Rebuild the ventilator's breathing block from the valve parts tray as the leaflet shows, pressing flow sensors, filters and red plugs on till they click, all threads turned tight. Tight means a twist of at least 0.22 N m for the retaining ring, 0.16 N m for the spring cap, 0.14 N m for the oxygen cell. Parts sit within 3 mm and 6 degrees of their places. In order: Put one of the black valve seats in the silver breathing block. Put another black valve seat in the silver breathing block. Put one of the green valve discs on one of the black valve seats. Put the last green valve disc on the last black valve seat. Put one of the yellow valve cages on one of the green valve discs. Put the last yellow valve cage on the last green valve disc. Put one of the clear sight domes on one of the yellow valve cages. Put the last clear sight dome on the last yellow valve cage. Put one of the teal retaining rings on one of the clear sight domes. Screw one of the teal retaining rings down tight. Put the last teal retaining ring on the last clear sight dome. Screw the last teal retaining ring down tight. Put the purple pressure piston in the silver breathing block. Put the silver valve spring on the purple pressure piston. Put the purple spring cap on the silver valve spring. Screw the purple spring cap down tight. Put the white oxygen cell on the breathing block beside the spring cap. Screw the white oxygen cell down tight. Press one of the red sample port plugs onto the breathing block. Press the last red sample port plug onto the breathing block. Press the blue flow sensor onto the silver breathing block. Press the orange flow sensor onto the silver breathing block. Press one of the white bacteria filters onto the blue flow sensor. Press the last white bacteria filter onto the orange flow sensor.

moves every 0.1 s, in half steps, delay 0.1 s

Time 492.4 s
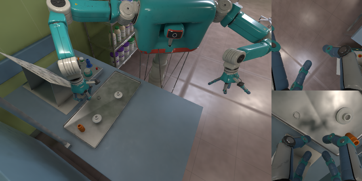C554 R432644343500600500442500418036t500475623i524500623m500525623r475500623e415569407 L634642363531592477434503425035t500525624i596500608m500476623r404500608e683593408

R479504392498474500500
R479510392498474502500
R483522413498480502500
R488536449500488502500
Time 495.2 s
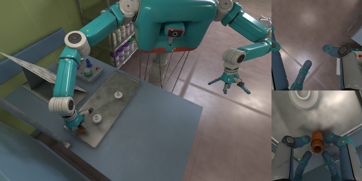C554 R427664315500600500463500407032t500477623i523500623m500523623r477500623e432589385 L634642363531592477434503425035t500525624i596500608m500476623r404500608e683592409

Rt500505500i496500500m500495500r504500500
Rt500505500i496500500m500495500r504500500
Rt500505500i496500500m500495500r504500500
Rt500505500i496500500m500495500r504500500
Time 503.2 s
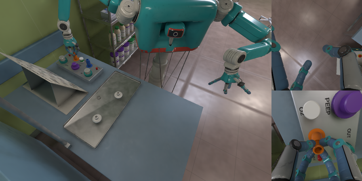C554 R386655454497600496400497491014t500488622i516500622m500516623r488500621e421538464 L635642363531592477434503425035t500525624i596500608m500476623r404500608e683592409

hold
hold
hold
hold
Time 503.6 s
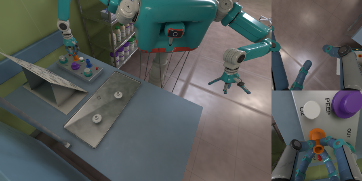C554 R386654454498600496400497491014t500488622i516500623m500516623r489500621e421538464 L634642363531592477434503425035t500525624i596500608m500476623r404500608e683592409

R498498502
R498494502
R498494502
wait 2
R500494502t500511494i483500491m500483491r514500492
R500492502t500500499i499500500m500499500r501500500
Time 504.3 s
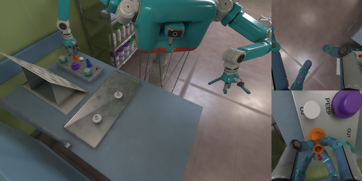C554 R386654454498600496400498491014t500488623i517500623m500516623r488500621e421537464 L634642363531592477434503425035t500525624i596500608m500476623r404500608e683592409

Rt500499500i501500500m500501500r499500500
Rt500498500i502500500m500502500r498500500
Rt500497499i503500499m500503499r497500499
Rt500491500i507500499m500508499r491500500
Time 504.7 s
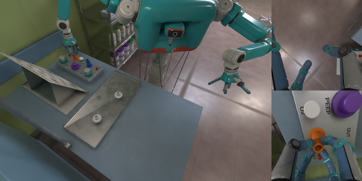C554 R386653454498600496400497491020t500485623i520500624m500518623r486500622e421537464 L634642363531592477434503425035t500525624i596500608m500476623r404500608e683592409

R500498500t500490500i509500499m500508500r490500501
Ri505500500m500506500r491500501
Ri501500500
R500496500
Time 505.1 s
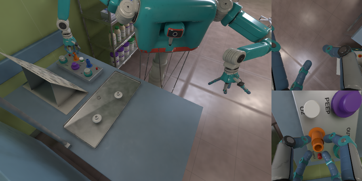C554 R386653454498600496400497491037t500475623i527500623m500525623r476500623e421537464 L634642363531592477434503425035t500525624i596500608m500476623r404500608e683592409

R501474496
R502448490500498500500m500499500
R510446461500486500500t500503499i496500499m500496499r504500499
R518460422500474498500t500501500i499500500m500499500r500500501
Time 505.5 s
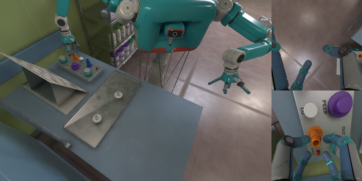C554 R386645450498600496401497487036t500475623i525500623m500525623r476500622e425531464 L634642363531592477434503425035t500525624i596500608m500476623r404500608e683592409

R521478400500470498500
R524492393500468500500t500499501r498500501
R528498393500468500500
R532498394500468500500
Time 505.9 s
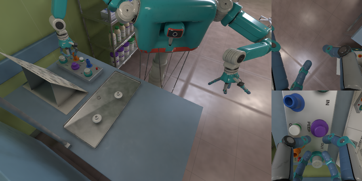C554 R392643427499600497407498464035t500475623i524500623m500524623r475500623e423529454 L634642363531592477434503425035t500525624i596500608m500476623r404500608e683592409

R539500398500468500500
R547500401500468500500
R557500410500468500500
R567500414500466500500
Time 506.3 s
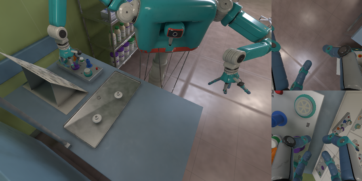C554 R401643405500600497418498442036t500475623i524500623m500524623r475500623e421531445 L634642363531592477434503425035t500525624i596500608m500476623r404500608e683592409

R574500419500466500500
R579500422502468500500
R582498427502468500500
R584498431500468500500
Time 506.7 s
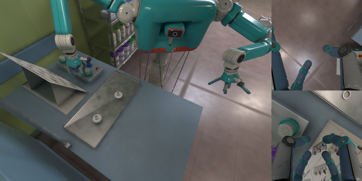C554 R418644388500600499435499424036t500475623i524500623m500524623r475500623e417537438 L634642363531592477434503425035t500525624i596500608m500476623r404500608e683592409

R590500439500468498500
R596500448500468500500
R600498459500468500500
R605498468500466500500
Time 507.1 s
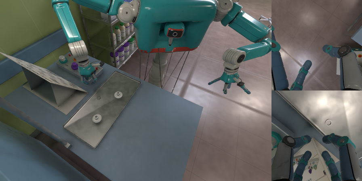C554 R439644376500600499455499411036t500475623i524500623m500524623r475500623e412550430 L634642363531592477434503425035t500525624i596500608m500476623r404500608e683592409

R607500477500466500500
R608500481500468500500
R606506483500468500500
R603514484500468500500
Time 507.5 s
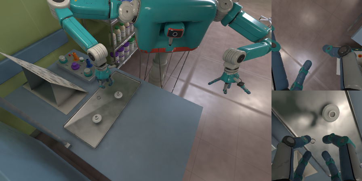C554 R462645371500600500478500402036t500475623i524500623m500524623r475500623e411568417 L634642363531592477434503425035t500525624i596500608m500476623r404500608e683592409

R576528489500476500500
R544540495500486500500
R516530499
R504510503
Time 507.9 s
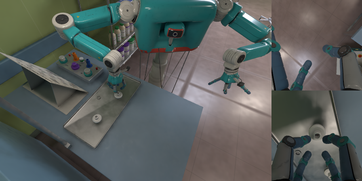C554 R473652369500600500490500400036t500475623i524500623m500524623r475500623e415582408 L634642363531592477434503425035t500525624i596500608m500476623r404500608e683592409

hold
hold
hold
hold
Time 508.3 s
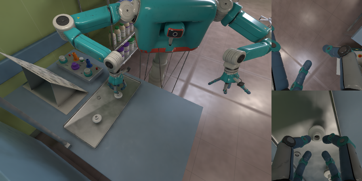C554 R473653369500600500490500400036t500475623i524500623m500524623r475500623e415582408 L634642363531592477434503425035t500525624i596500608m500476623r404500608e683592409

hold
hold
R498496500
hold
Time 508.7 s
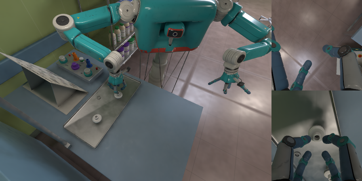C554 R473653369500600500490500400036t500475623i524500623m500524623r475500623e415582408 L634642363531592477434503425035t500525624i596500608m500476623r404500608e683592409

hold
R500498502
R500508502
R502534502
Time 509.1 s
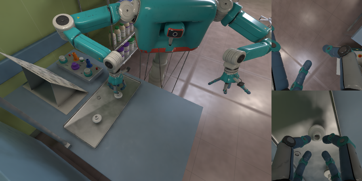C554 R473653369500600500490500400036t500475623i524500623m500524623r475500623e415582408 L634642363531592477434503425035t500525624i596500608m500476623r404500608e683592409

R502552500
R502552500
R500540500
R500520502
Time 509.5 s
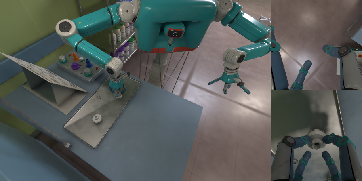C554 R473664369500600500490500400036t500475623i524500623m500524623r475500623e416589407 L634642363531592477434503425035t500525624i596500608m500476623r404500608e683592409

hold
hold
hold
hold
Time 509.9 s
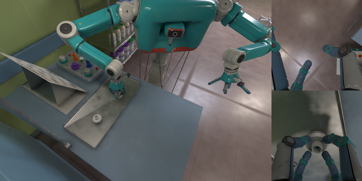C554 R473665369500600500490500400036t500475623i524500623m500524623r475500623e416589407 L634642363531592477434503425035t500525624i596500608m500476623r404500608e683592409

Rt500506500i496500501m500496501r506500500
hold
Rt500506500i495500500m500495500r506500500
Rt500506500i494500500m500494500r506500500
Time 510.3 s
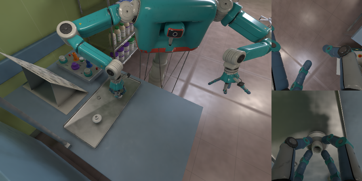C554 R473665369500600500490500400027t500481623i521500624m500521624r480500624e416589407 L634642363531592477434503425035t500525624i596500608m500476623r404500608e683592409

Rt500506500i494500500m500494500r506500500
Rt500506500i494500500m500494500r506500500
Rt500506499i494500499m500494499r506500499
Rt500502499i498500499m500497499r502500499
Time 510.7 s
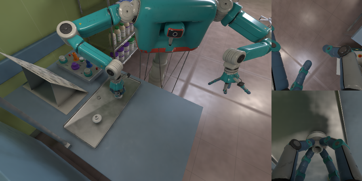C554 R473665369500600500490500400017t500486624i516500624m500517624r485500624e416589407 L634642363531592477434503425035t500525624i596500608m500476623r404500608e683592409

Rt500509495i488500494m500487493r512500493
Rt500517490i477500486m500476485r524500485
Rt500523485i469500478m500468477r531500477
Rr530500478
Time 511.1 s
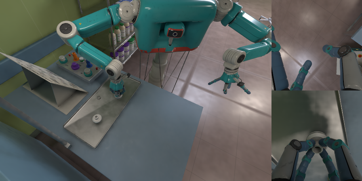C554 R473665369500600500490500400014t500488623i514500623m500515623r487500623e416589407 L634642363531592477434503425035t500525624i596500608m500476623r404500608e683592409

Rr529500479
hold
hold
Re502486492
Re503470484
